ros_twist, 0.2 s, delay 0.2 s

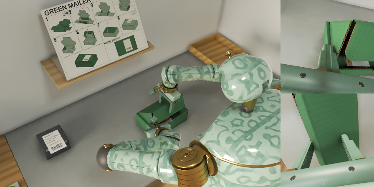R 503 -32 900, 9 1 -100, 100 1 9, 62. L 486 84 848, 87 -13 -48, -15 -99 0, 0. Base. Camera -250 655 1982, 58 -41 -70, -59 -80 -2

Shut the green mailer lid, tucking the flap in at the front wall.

right_twist: {linear: {x: -0.025, y: -0.001, z: -0.056}, angular: {x: 0.02, y: -0.52, z: 0.03}}
right_gripper: {position: 0.059}
left_twist: {linear: {x: -0.003, y: 0.002, z: -0.006}, angular: {x: 0.00, y: 0.00, z: 0.00}}
left_gripper: {position: 0.000}
cmd_vel: {linear: {x: 0.000, y: 0.000}, angular: {z: 0.00}}
